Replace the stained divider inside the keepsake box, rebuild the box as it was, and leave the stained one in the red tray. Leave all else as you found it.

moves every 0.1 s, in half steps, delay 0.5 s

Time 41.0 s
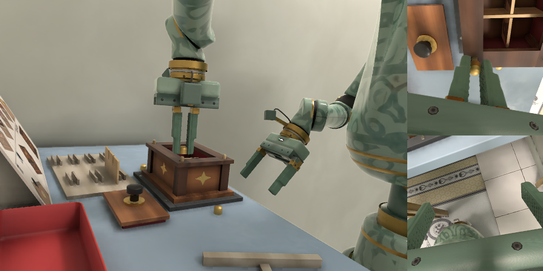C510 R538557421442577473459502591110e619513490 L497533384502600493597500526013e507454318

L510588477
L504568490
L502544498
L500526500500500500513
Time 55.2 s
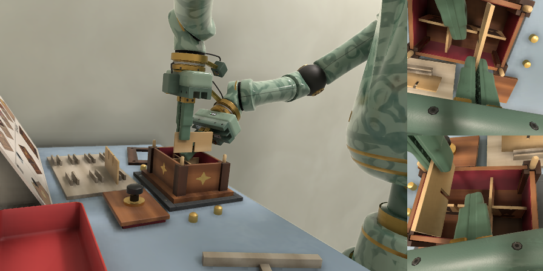C510 R495541405443560444430501571000e582494481 L495530397500600500549500413003e504458327

L426492410
L441498395
L462508390
L480536412
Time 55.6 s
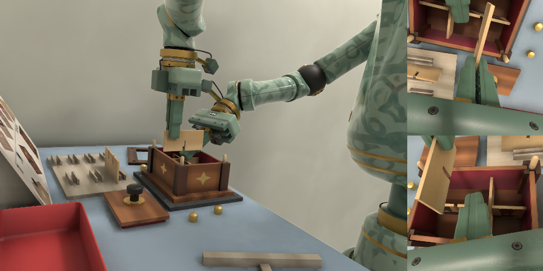C510 R495541405443560444430501571000e582494481 L487529391500600500549500413003e505457323

L492558442
L497558471
L498542489
L500522498
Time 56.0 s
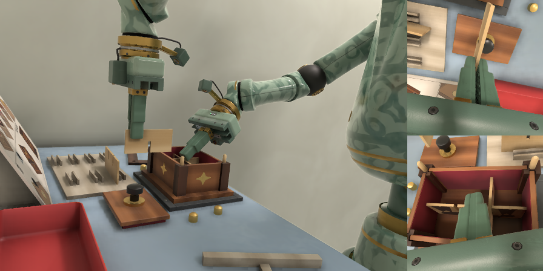C510 R495541405443560444430501571000e582494481 L475528373500600500549500413003e509455315

hold
L500502502
hold
L500504502
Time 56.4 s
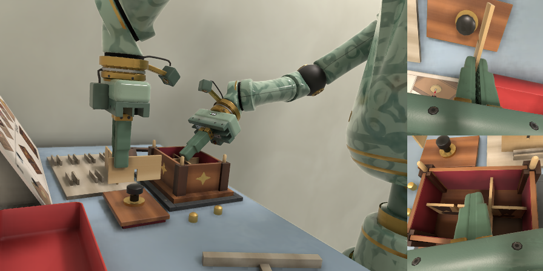C510 R495541405443560444430501571000e582494481 L473538362500600500549500413003e514457309

L500510500
L500522498
L500536498
L500546498e494510511
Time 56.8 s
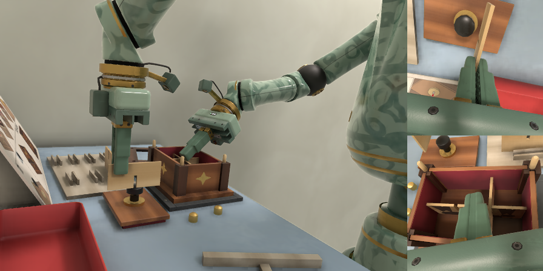C510 R495541405443560444430500571000e582494481 L473539362500600500549500413003e514458309

L500540500
L498528500500498502510
hold
L500506500
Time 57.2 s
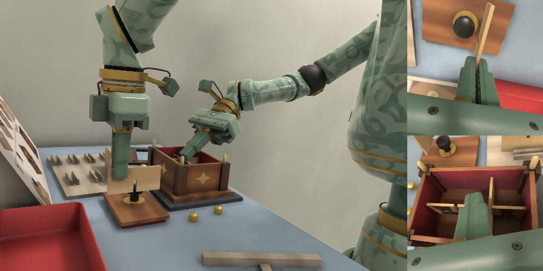C510 R495541405443560444430500571000e582494481 L474543362500600500549500413003e514459310

L497502504
L497502506
L495502507
L495502507
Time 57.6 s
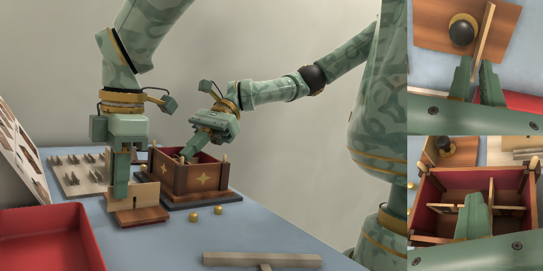C510 R495541405443560444430500571000e582494481 L474549362500600500550500413013e513461311

hold
hold
hold
hold
